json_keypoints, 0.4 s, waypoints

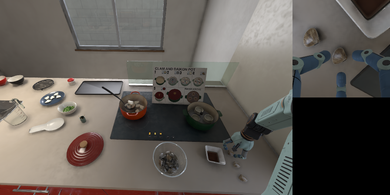R 384 -270 37, 0 1 -100, 99 11 0, 42, tips 0 -29 147, 26 15 147, -25 15 147. Base. Camera 53 213 719, 75 2 -66, 3 -100 0
{"arm": {"points": [384.8, -270.9, 156.7, 353.4, -273.5, 36.8, 415.4, -266.6, 36.6], "thumb": [0.0, -28.9, 146.8], "index": [25.7, 14.8, 147.1], "middle": [-25.2, 14.6, 146.6]}, "base": [0.0, 0.0, 0.000]}

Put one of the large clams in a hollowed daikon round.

{"arm": {"points": [382.5, -270.5, 132.5, 350.3, -274.4, 12.8, 412.2, -265.3, 12.2], "thumb": [0.0, -29.0, 146.8], "index": [25.8, 14.7, 147.0], "middle": [-25.4, 14.5, 146.9]}, "base": [0.0, -0.1, 0.000]}
